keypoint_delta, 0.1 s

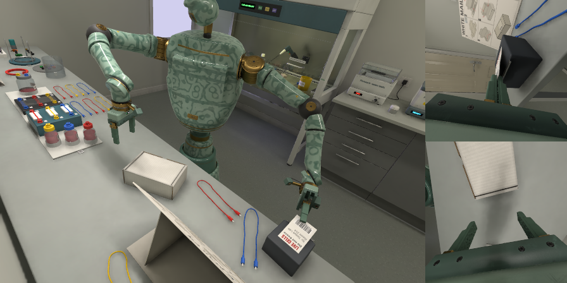R -288 523 767, -1 100 -1, -32 -1 -95, 89. L 395 610 494, -42 16 -89, 13 99 11, 0. Base. Camera 705, 7 55 83, 99 -13 0

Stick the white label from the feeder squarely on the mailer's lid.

R500500500 L501479504499496500501505501 B500500500
